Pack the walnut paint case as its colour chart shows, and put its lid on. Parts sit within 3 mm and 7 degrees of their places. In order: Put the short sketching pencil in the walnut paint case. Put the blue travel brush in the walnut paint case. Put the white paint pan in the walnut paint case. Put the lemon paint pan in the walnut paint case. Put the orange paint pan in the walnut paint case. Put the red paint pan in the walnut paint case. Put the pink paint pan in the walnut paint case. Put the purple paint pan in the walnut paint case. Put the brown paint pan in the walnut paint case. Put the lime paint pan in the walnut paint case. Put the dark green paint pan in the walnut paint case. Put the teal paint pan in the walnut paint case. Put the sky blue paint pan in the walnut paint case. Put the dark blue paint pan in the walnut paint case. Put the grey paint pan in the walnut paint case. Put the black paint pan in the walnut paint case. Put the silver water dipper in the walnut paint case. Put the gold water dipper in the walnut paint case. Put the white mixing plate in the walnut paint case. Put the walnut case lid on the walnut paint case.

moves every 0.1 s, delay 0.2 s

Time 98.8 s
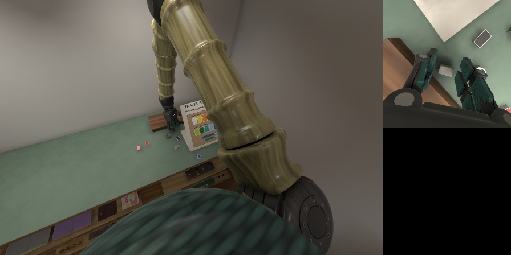C548 R467670409509599495452500413044e487506361 E467548

R499507499500501500500
R498514498
R499512498500501500500
R499505499
hold
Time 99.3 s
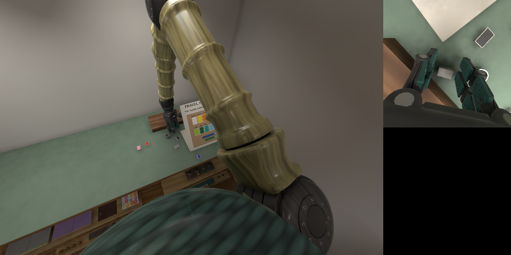C548 R467674408509599495450500413044e486509362 E467548

hold
R500500500500500500479
hold
hold
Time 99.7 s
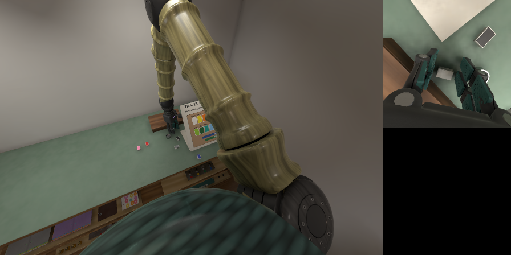C548 R467675408509599495450500413043e485510363 E467548

R500499500
hold
R500500500500500500492
hold
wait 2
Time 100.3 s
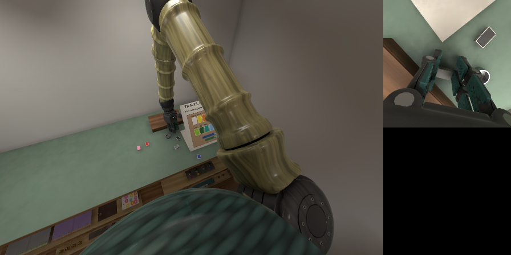C548 R467675408509599495450500413029e485510363 E467548

R500494500
R500487500
R501475501500498500500
R504464504500496500500
R513461516500493500500e525475495
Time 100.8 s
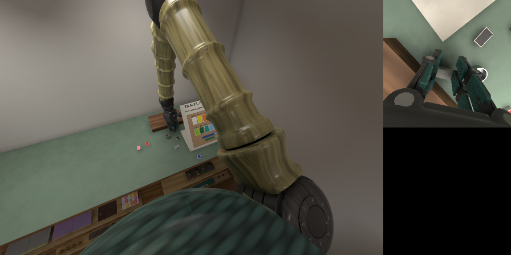C548 R467669408509599495451500413029e487505360 E467548

R523466529500490500500e534482504
R532481540499488500500e537496515
R537495544499486500500e536507521
R537501546500485500500e536512523
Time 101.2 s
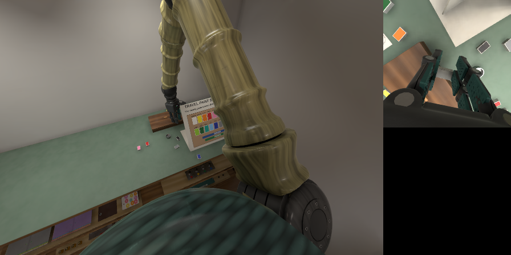C548 R476656420509599496464500407029e499498362 E467548

R537500546501485500500e536513522
R538499547501485500500e536515521
R538500547501484500500e537517520
R538501547501484500500e537518519
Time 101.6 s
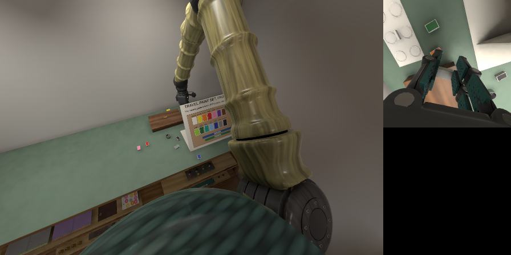C548 R492655439510599498485499401029e516504372 E467548

R537501545501484500500e536519518
R537500546501484500500e535521517
R537499546501484500500e534524516
R538500546501485500500e533526515
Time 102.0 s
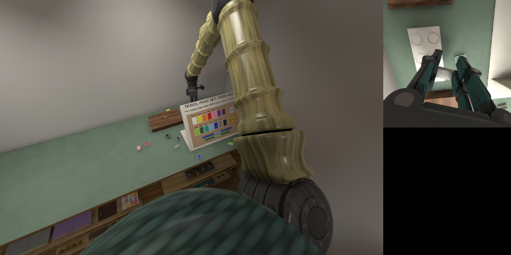C548 R509656460510600500510500400029e532513380 E467548

R537500546501486500500e530528514
R537502546501488500500e527532514
R535505544501489500500e523535514
R528515535501491500500e515536513
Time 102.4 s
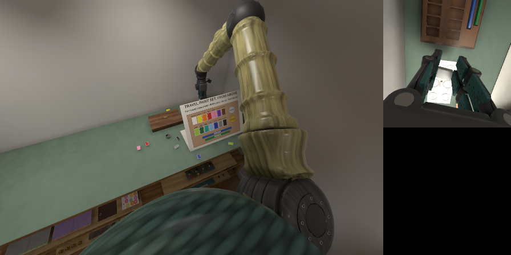C548 R525656480510600502530499405029e545525386 E467548

R519524525501493500500e508535511
R510526513e502528508
R502520505e499518505
R498510500
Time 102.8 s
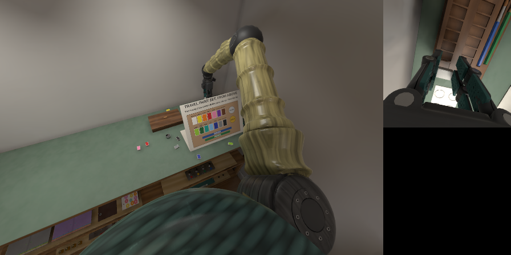C548 R535665491509600503540499408029e550540391 E467548

R498502498
hold
R499499499
hold
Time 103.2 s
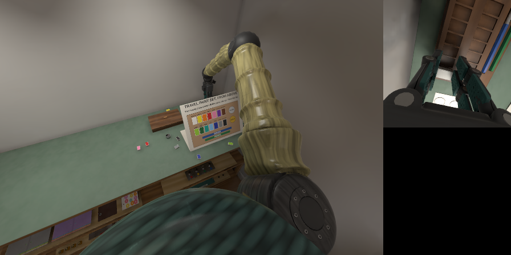C548 R535668491509599504540500408029e550542391 E467548

hold
R498499499
hold
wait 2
R499502499
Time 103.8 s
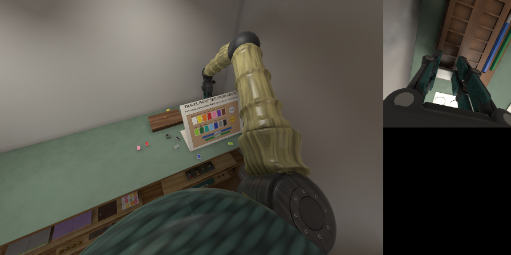C548 R535668491509599504540500408029e549542391 E467548

R498504499500499500500
R498505499
R499504500
R500503500
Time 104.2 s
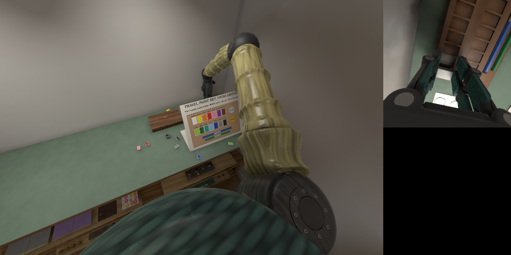C548 R534669491509599504540500409029e549543392 E467548

R500502499
R500502499
R500503499
hold
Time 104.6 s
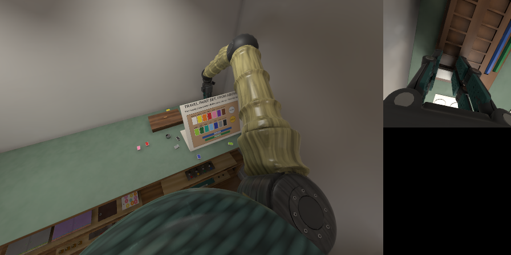C548 R534670491509599504540500409029e549544392 E467548

hold
R499500500
R499494500
hold
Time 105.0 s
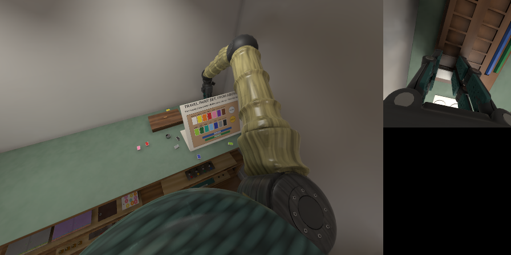C548 R534671491509599504540500408029e549545392 E467548

R500498499
R500502499
R500503500
R500502500
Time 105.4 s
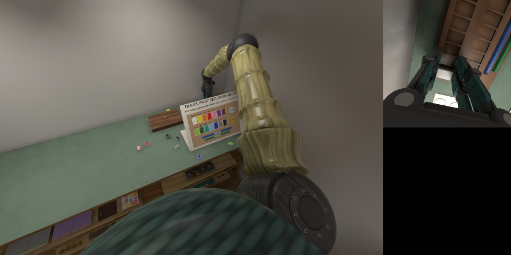C548 R534670491509599504540500408029e549544392 E467548

R499502499
hold
hold
R500500500500500500510
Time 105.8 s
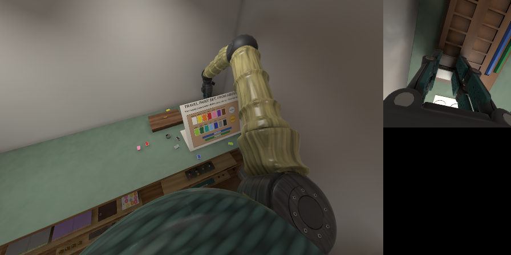C548 R534671491509599504540500408029e548545392 E467548

R500500500500500500506
hold
hold
R500497499
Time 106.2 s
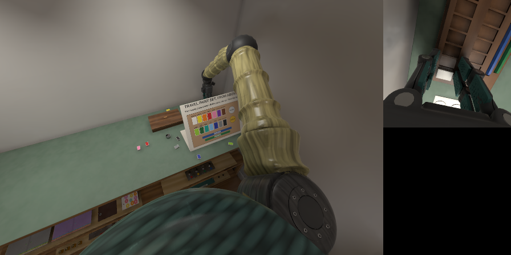C548 R534671491509599504540500408035e548545392 E467548

R499493499
R497488498500500500509
R487483492501496499500
R475482486501490499500
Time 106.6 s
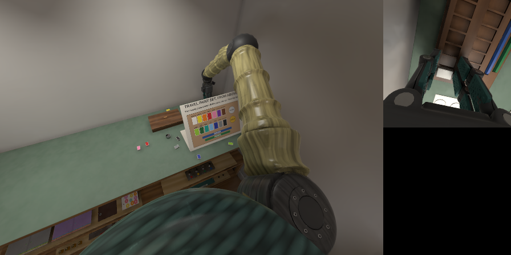C548 R534669491509599504540500408036e548543392 E467548

R462484479501483498500e487473492
R453489474502476497500e483472491
R450494473502471497500e480475491
R449496474502468497500e480479492
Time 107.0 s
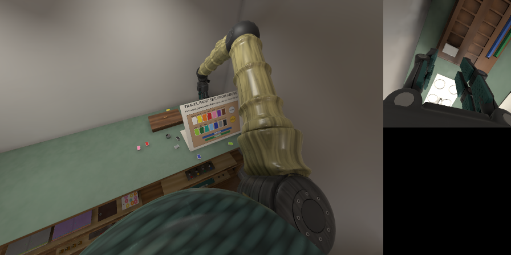C548 R519663483511599509561501421044e543531388 E467548

R448496478503467497500e482484493
R448496481504466498500
R449498483504466499500
R449499485504467499500
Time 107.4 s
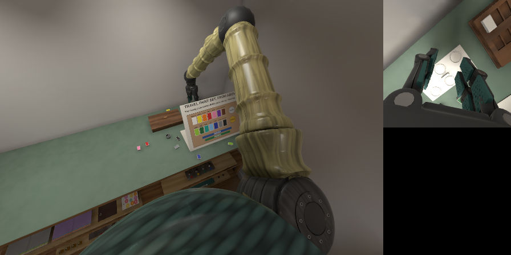C548 R497662474508598519591500459044e535524385 E467548

R446501488504467499500e489502500
R444503492504467500500
R444506493504469501500
R445507495503472502500
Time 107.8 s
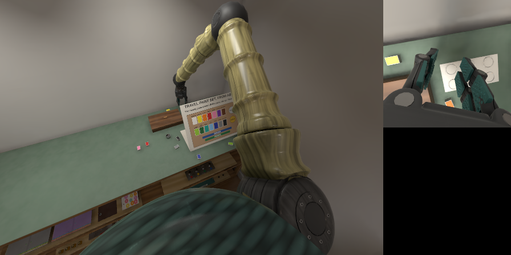C548 R474662469499596526600499508044e529524385 E467548

R451508495502479502500
R460510497502485502500
R474512498502492501500
R485512499e492513503
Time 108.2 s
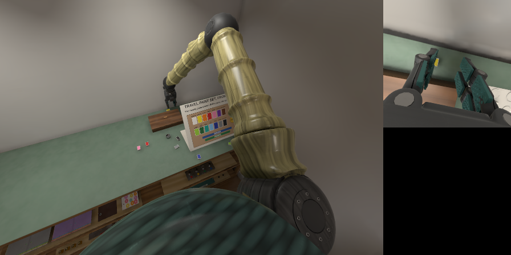C548 R453666467488595528592500540044e524531387 E467548

R494507499e498507502
R498502500e500503501
hold
hold
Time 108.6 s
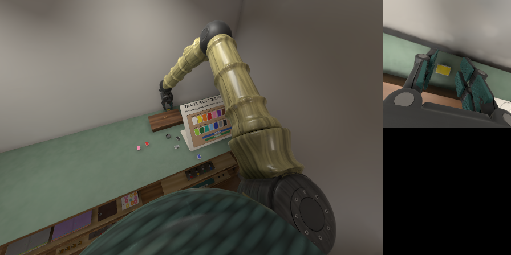C548 R449669466487595528591500542044e521534387 E467548

hold
hold
R501499500
R502499500
hold
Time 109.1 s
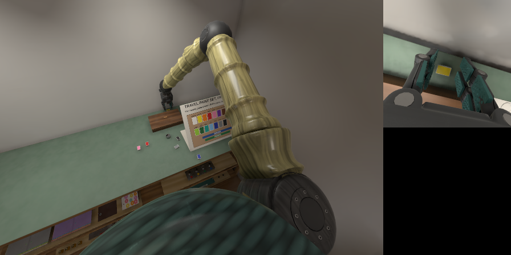C548 R449669466487595528591500542044e521534387 E467548

hold
hold
R498507500
R497513500
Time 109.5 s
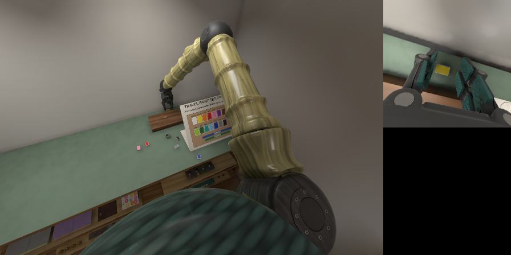C548 R450669467487595528591500542044e522534387 E467548

R497512500
hold
R500500499
R500499499500501500479
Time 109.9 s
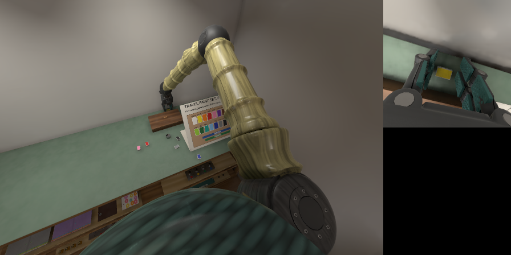C548 R449673467487595528591500542044e520537388 E467548

R500500499
hold
hold
hold
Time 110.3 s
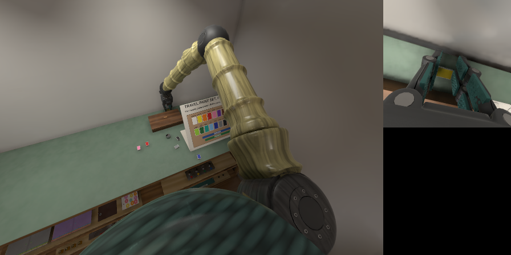C548 R449673467487595528591500541029e519537388 E467548

R500500500500499500493
hold
R500500500500500500500
hold
R499499499
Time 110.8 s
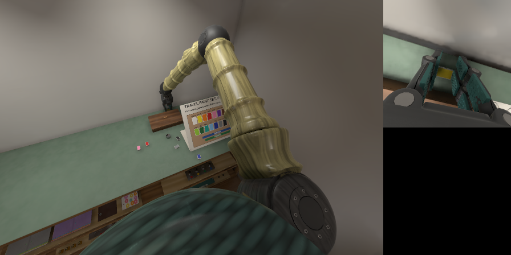C548 R449673467487595528591500542029e520537388 E467548

R499495499
R502490500500501500500
R514483501500504500500
R528480503500509500500
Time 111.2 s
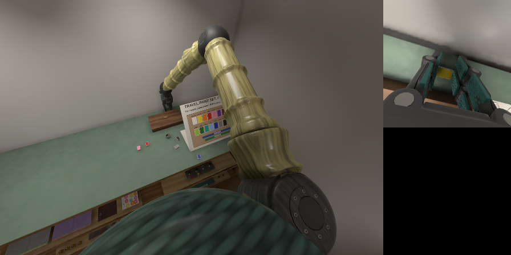C548 R449672466487595528591500542029e520536388 E467548

R543482505500517500500
R553487507499524500500e509477493
R557491508499529499500e506481493
R559493509500532499500e501484493
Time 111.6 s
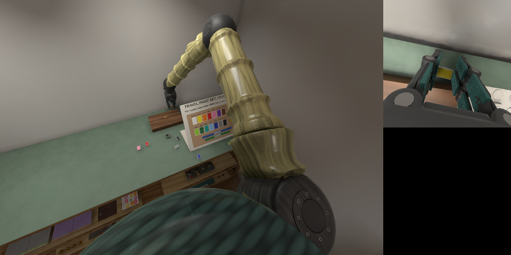C548 R463665468492595530597501524029e525526385 E467548

R559494511500534499500
R558494514500535499500
R556497516500535499500
R555499519500535499500e501508504
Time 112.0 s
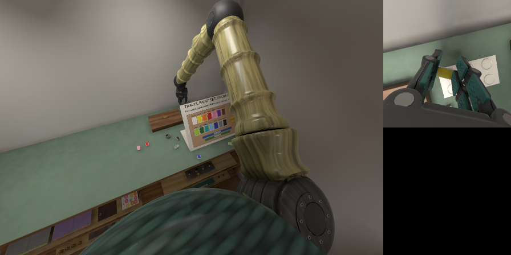C548 R488662473506595530597501477029e526520383 E467548

R554499522500534499500e506514507
R555500523500533499500e508518509
R554501523500531499500e511521510
R552502522500527499500e513524511
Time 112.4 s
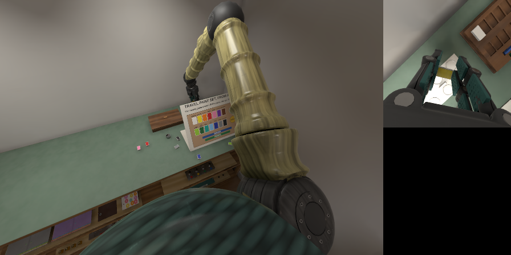C548 R512661481520595523573500432029e528525385 E467548

R547505520500522499500e514524509
R538507516501515499500e513521508
R526509511501507500500e510517506
R515509507501502500500e506513504
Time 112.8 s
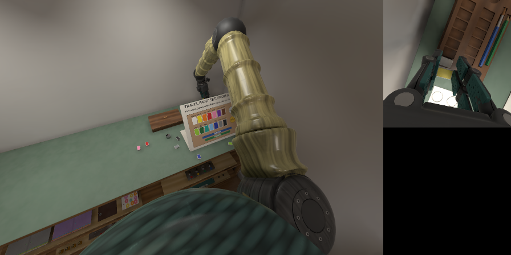C548 R533663490528595513544500410029e535536389 E467548

R506505503
R501501500
hold
hold
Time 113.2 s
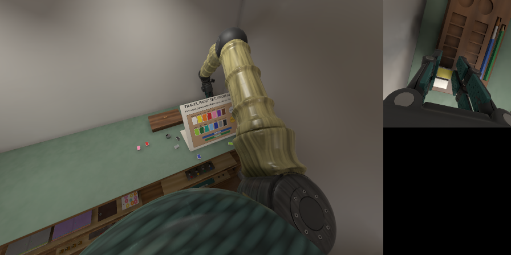C548 R539666493528595513540500408029e536539390 E467548

hold
hold
hold
R498499499
hold
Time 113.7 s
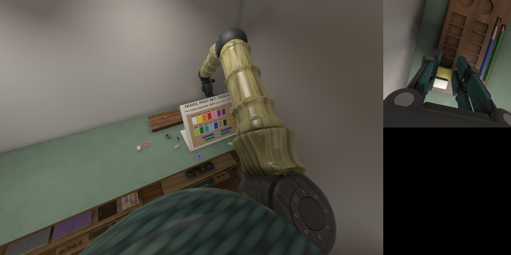C548 R539667493528595513540500408029e536539390 E467548

hold
hold
R499502499
R498504499
R498504500
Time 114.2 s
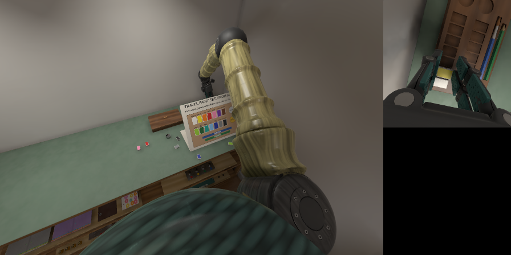C548 R539667493528595513540500408029e536539391 E467548

R498503500
R499503499
R500503499
R500503499
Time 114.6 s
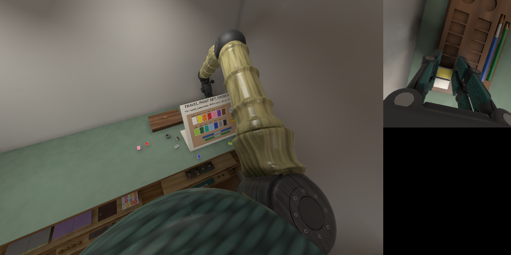C548 R538669493528595513540500408029e535541391 E467548

hold
R500504499
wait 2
R500500499500500498500
R499497499500501497500
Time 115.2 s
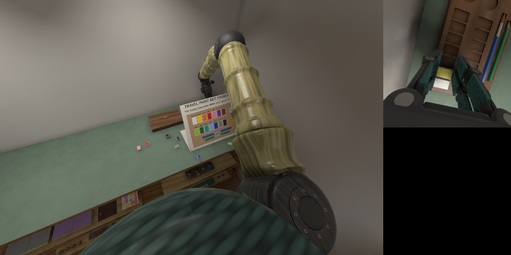C548 R538669493528595513540501408029e535541391 E467548

hold
R499498499501500499500
R500501499
R500503499500500500500
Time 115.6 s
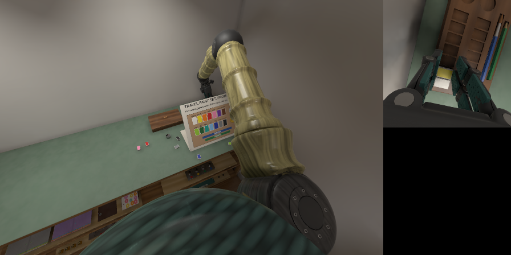C548 R538668493531594513539500408029e533540391 E467548

hold
R500503499
hold
hold
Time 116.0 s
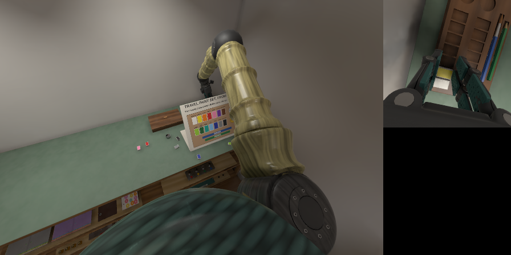C548 R538669493530594513539500408029e533541391 E467548

R499498500
R499494500500500499500
hold
R500499499
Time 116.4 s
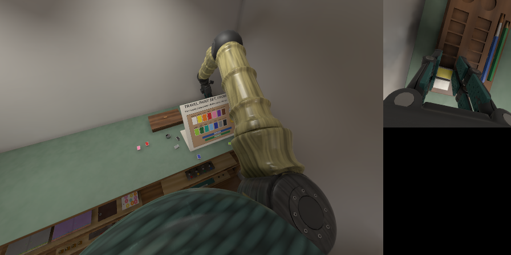C548 R538669493531594513540500408029e532541391 E467548

R500502499
R500503499
hold
R499501499
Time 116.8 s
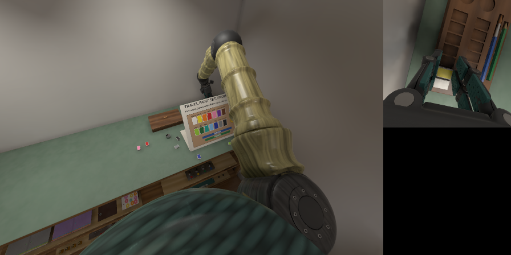C548 R538669493531594513540500408029e532541391 E467548

hold
hold
R500500500500500500510
R500500500500500500506
